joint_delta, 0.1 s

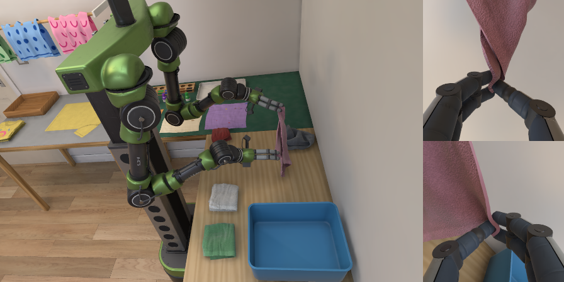R joints -20 -25 132 14 -61 31, 486 -84 218, 98 11 -19, 22 -56 80, 0, tips 0 -6 146, 12 7 148, -12 5 147. L joints -14 -16 141 -19 -67 -52, 520 103 323, 84 -51 -17, 36 76 -54, 0, tips 0 6 146, 12 -6 148, -12 -5 147. Torso joints 662. Base. Camera 446 -897 1062, -18 73 -66, 98 9 -17

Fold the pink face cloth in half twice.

R531524524487423436501t500519490i500484493m500486493 L515482496499555423500t500482491i500516493m500514494 B500500500
